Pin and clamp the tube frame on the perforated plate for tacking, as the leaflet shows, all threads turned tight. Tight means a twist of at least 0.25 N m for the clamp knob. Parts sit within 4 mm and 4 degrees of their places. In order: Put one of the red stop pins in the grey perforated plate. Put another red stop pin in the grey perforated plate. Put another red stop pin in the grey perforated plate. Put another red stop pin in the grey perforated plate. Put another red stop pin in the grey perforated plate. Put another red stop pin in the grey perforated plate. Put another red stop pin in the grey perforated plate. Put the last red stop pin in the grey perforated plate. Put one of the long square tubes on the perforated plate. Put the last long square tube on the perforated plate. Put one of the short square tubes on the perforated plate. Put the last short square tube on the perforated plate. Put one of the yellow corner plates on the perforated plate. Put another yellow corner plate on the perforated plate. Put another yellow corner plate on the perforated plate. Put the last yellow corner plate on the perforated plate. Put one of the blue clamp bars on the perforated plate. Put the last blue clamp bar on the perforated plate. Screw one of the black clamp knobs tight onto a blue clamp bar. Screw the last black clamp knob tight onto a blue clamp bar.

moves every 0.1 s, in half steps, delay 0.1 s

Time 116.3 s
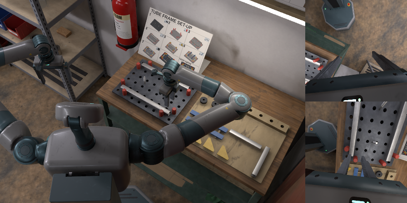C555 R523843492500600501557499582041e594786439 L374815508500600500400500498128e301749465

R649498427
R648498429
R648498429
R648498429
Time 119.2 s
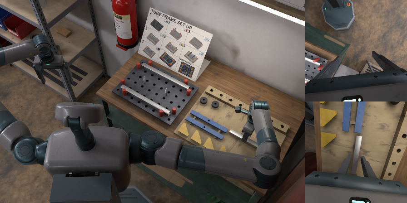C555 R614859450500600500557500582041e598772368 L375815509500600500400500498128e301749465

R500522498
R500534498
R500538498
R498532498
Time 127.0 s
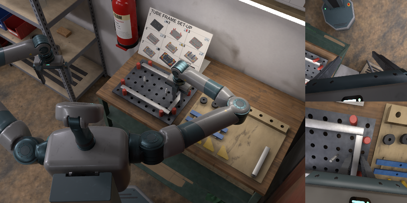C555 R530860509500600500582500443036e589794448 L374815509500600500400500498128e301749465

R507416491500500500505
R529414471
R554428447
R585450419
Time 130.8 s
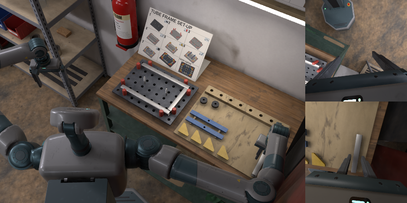C555 R628859418500600500584500445041e588772346 L370815502500600500400500498128e296749459

R516498524 B491507500
R512498519 B492505500
R509496513 B495504500
R505498509
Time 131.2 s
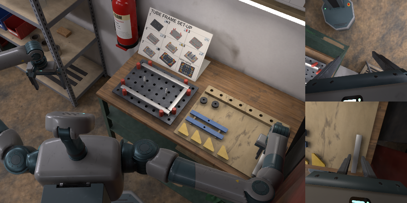C555 R628859419500600500583500445041e588772347 L368815499500600500400500498128e294749455

hold
hold
hold
hold
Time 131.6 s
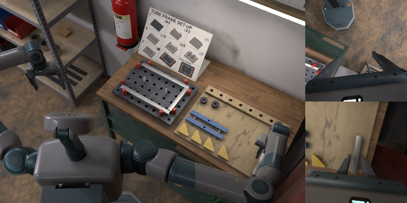C555 R628859420500600500584500445041e588772347 L367815499500600500400500498128e294749455

hold
hold
hold
R498510498
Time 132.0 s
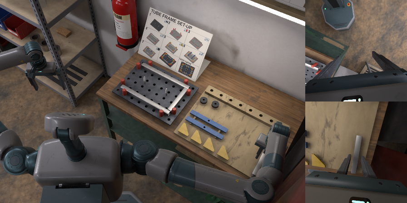C555 R628859419500600500584500445041e588772347 L367815498500600500400500498128e294749455

R498522496
R498534496
R498538498
R500532498
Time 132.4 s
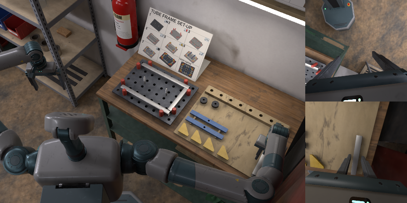C555 R628863419500600500584500445041e588773348 L367815498500600500400500498128e294749455

R498522498
hold
R498502498500500498460
hold
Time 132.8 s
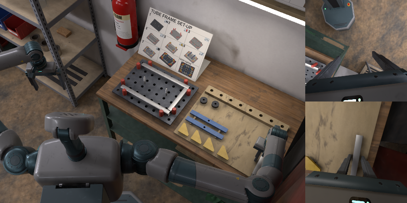C555 R628867419500600500584500445041e588773349 L367815498500600500400500498128e294749455

hold
hold
R498494498
R498480498
R498460500e498498496
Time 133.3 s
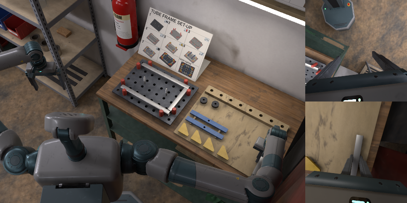C555 R629867419500600500584500445025e588773348 L367815498500600500400500498128e294749455

R494426501e495490489
R487398509e495490489
R465386524
R441392544
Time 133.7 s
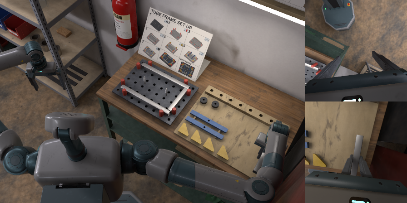C555 R627853421501600500583499445025e587771346 L367815498500600500400500498128e294749455

R412418569
R390446587500500502500
R377472598e522508559
R373488601e525514571
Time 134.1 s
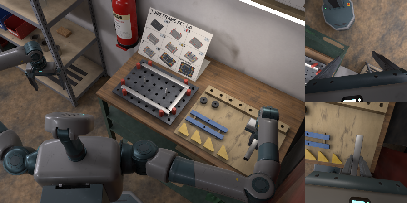C555 R610842434501600500583499445025e589769352 L367815498500600500400500498128e294749455

R371494601e527522587
R371496601
R370496603502502500500
R370498603
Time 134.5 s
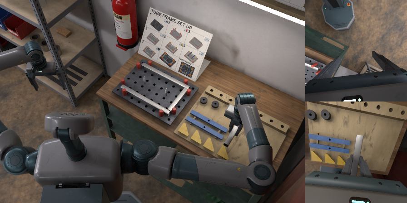C555 R589841452501600500583499445025e593773367 L367815498500600500400500498128e294749455

R370498603
R371496601500500502500
R371496601
R371496601
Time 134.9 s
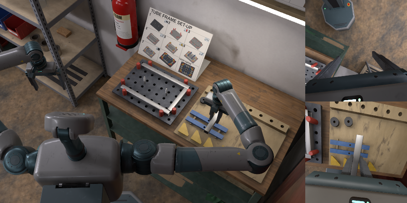C555 R567842470500600500583499444025e596778390 L367815499500600500400500498128e294749455

R370496603
R370496603
R370496603e459530663
R371496601502502500500
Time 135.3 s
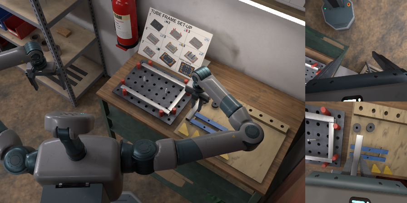C555 R546842488500600499583500444025e591784417 L367815499500600500400500498128e294748455

R373496601
R373496601
R371496601
R371496601
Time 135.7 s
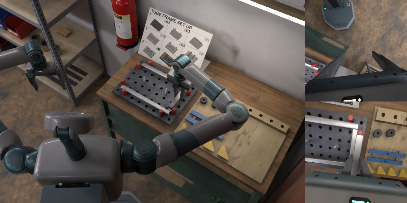C555 R524842505500600499582500443025e580788443 L367815499500600500400500498128e294748455

R371496601e397508636
R371496601e392502625
R373496601
R373496601
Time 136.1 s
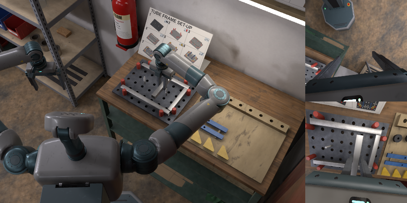C555 R503842523500600499582499443025e562789465 L367815499500600500400500498128e294749455

R373496601
R373500601
R377508600
R386520592502502500500
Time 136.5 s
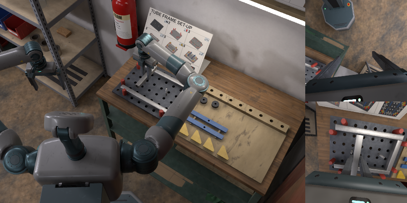C555 R481842541500600499582499443025e540789481 L367815499500600500400500498128e294748455

R410538573
R440554550
R471554525
R491540509
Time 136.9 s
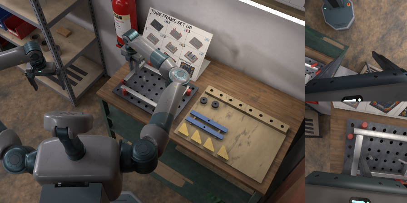C555 R468850551501600499582499442025e524791488 L367815499500600500400500498128e294748455

R500522500
hold
hold
R502498498
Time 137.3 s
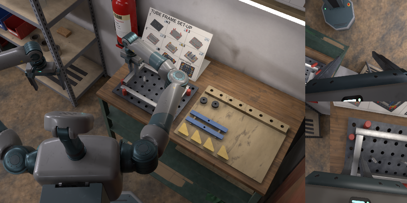C555 R468854551500600500582500443025e524793488 L367815498500600500400500498128e294748455

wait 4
R504496496
hold
hold
hold
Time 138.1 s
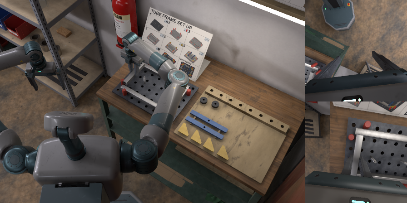C555 R468854551500600500582500443025e524793487 L367815498500600500400500498128e294748455

hold
R500498498
R500500500
R500502500502498500500
R500506500
R500508498
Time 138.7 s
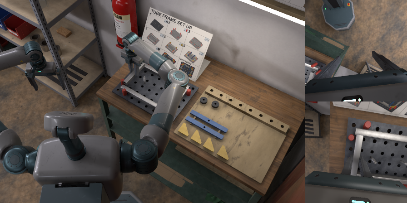C555 R468854552500600500582500443025e524794487 L367815499500600500400500498128e294748455

R500510498500500500500
R500512498
R500512498
R500512498
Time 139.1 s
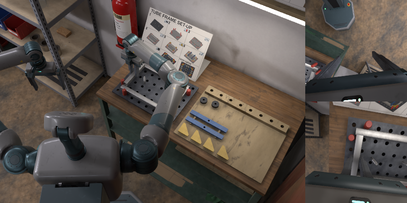C555 R468857552500600500582500443025e524795487 L367815498500600500400500498128e294748455

R500510496
R500510496
R500510498
R502510498
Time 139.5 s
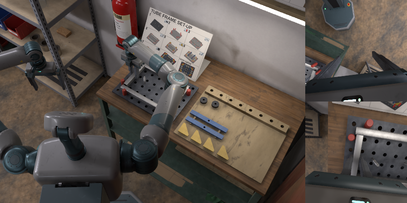C555 R468859552500600500582500443025e524796487 L367815498500600500400500498128e294748455

R500510500
R498508500
R498506500
R498502500
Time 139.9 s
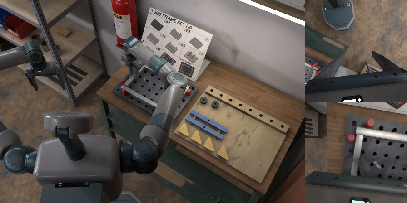C555 R468861552500600500582500443025e523797487 L367815498500600500400500498128e294748455

hold
R500498498
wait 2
R500498498500500500511
hold
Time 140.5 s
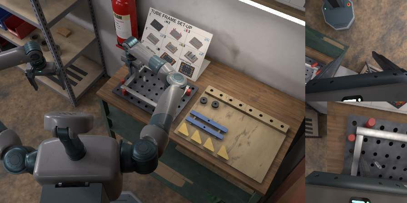C555 R468862552500600500582500443026e523797487 L367815498500600500400500498128e294748455

hold
hold
R502490498
R502476498
R502450496
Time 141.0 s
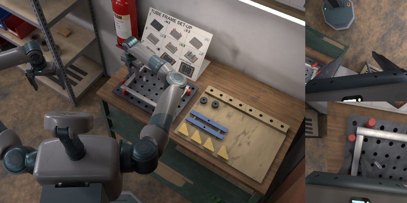C555 R468861552500600500582500443036e523797487 L367815498500600500400500498128e294749455

R503426494500498500500
R512416481500494500530
R528422461500490500500
R552438431500484500500
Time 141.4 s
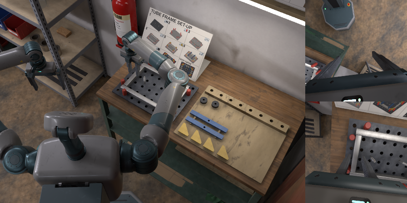C555 R469848550500600500584500445066e526791487 L367815498500600500400500498128e294749455

R575458403500478500500
R591474383498474500500
R598488372498472500500
R599496368498470500500
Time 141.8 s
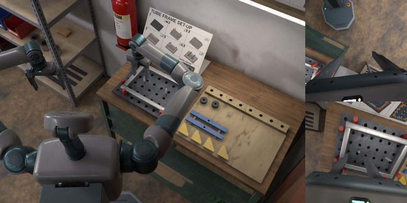C555 R483843533500600501590500457066e546789477 L367815498500600500400500498128e294749455

R599500366498468500500
R599500366496466500500
R599500368496466500500
R599500368496466500500
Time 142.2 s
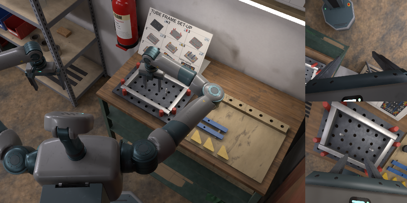C555 R499843511501600502597500475066e566790460 L367815498500600500400500498128e294749455

R599500368496466500500
R599500368498466500500e593484365
R599500368498466500500e586478356
R596508369498468500500e576474349
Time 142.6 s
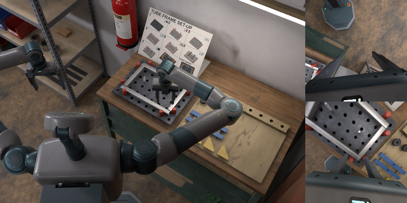C555 R516843489500600502600500495066e583788437 L367815498500600500400500498128e294748455

R594522371496468500500
R583546386496472502500
R566572408498474500500
R545584436498480500500
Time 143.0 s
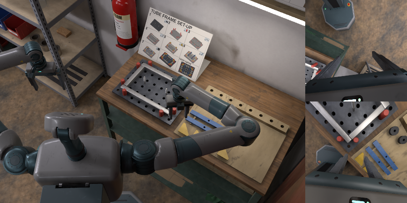C555 R531849470500600501599500513066e593785411 L367815498500600500400500498128e294749455

R526582463500484500500
R512560481500490500500
R503534492
hold
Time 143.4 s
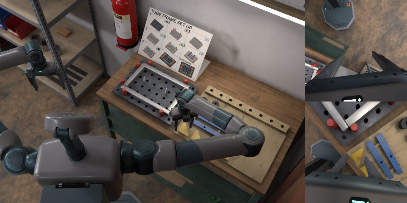C555 R534861465500600500598500520066e594785405 L367815499500600500400500498128e294749455

hold
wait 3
R498498500
R496498500
hold
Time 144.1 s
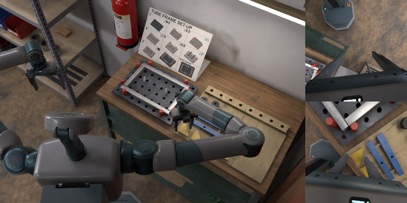C555 R534862465500600500598500520066e594785405 L367815498500600500400500498128e294749455

hold
hold
R500510498500502500500
R500524496500504500500
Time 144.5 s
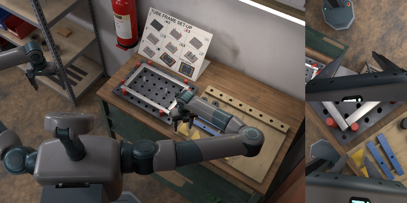C555 R534862465500600500598500520066e594785405 L367815498500600500400500498128e294749455

R500526496
R498520496500504500500
R498508498500502500500
R498502498500502500460
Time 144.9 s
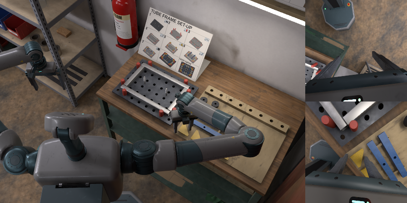C555 R534866465500600500598500518066e594786406 L367815498500600500400500498128e294749455

R498498498500500500460
R498498498500500500460
R500498498500500500490
R500496498500500500490
R500482498500500500490
R498462500500496500500
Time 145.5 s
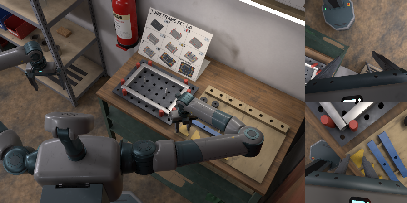C555 R534866465500600500598500517049e594786406 L367815498500600500400500498128e294749455

R496432502500482500500
R494412503500464500500
R486406515500442500500
R477414526500428500500
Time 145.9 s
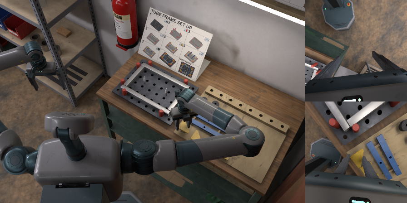C555 R534855466500600500595500530049e594784406 L367815498500600500400500498128e294749455

R468432541500418500500
R460450550500416498500e479504584
R458468558500416498500
R453482559500416498500
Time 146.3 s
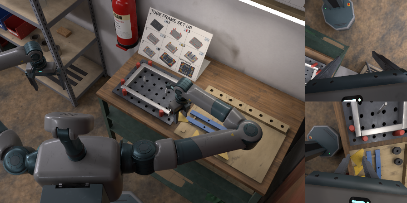C555 R528844473500600500571500570049e591785418 L367815499500600500400500498128e294749455

R453492561500416500500
R451500561500414500500
R451512563500414500500
R453526563502416500500
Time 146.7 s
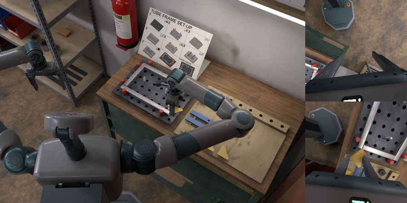C555 R521843483500600499529501596049e585788433 L367815498500600500400500498128e294749455

R462546550502426500500
R472558533502440500500
R485556512502462500500
R496542498
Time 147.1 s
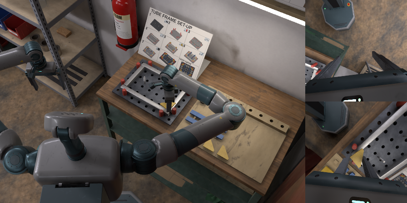C555 R515851492500600500487501599049e581793440 L367815499500600500400500498128e294749455

R499526490
R501516488
hold
hold
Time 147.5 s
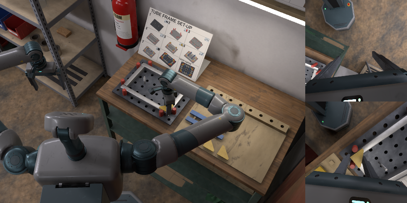C555 R514856491500600500482500598049e581794439 L367815498500600500400500498128e294749455

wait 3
R500500498
hold
hold
R500500498500500500510
R500500498500500500509
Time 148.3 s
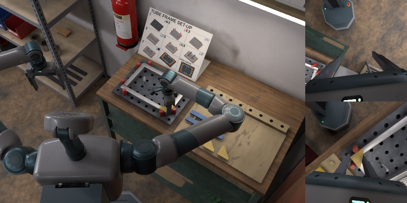C555 R515857491500600500482500598053e582794438 L367815498500600500400500498128e294749455

hold
hold
R498488498e500490504
R498470498
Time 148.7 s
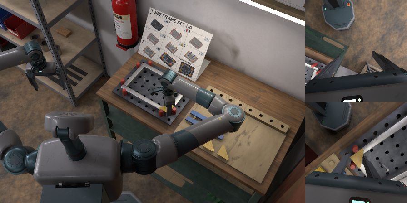C555 R515857491500600500482500598058e582794438 L367815498500600500400500498128e294749455

R505450490500490500500
R518434478500474500500
R539434456500452500508
R559446434500432500500
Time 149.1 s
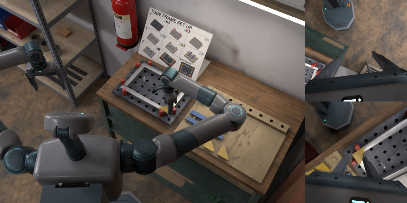C555 R517847488500600500470500595065e584789435 L367815499500600500400500498128e294749455

R575464417500420500500
R580480412500414500500
R580490412498414498500
R577498416498412498500
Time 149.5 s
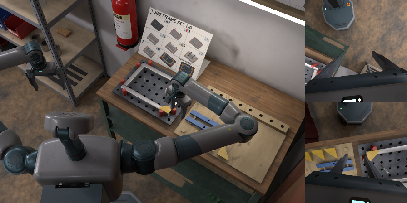C555 R530843474500600501429499571066e592784415 L367815498500600500400500498128e294749455

R575508417498412498500
R575520417498412500500
R569540421500412500500
R562566430500412500500
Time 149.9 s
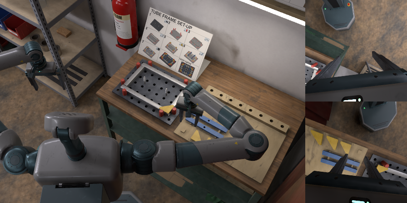C555 R543846460500600500404500526066e595779393 L367815498500600500400500498128e294749455

R546582447500422500500
R528582467500436498500
R514564483500458498500
R505536492500476498500
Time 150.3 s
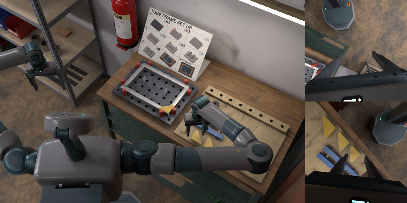C555 R550860454500600500401500486066e595776384 L367815498500600500400500498128e294749455

R500512496500492500500
hold
R498498498
hold
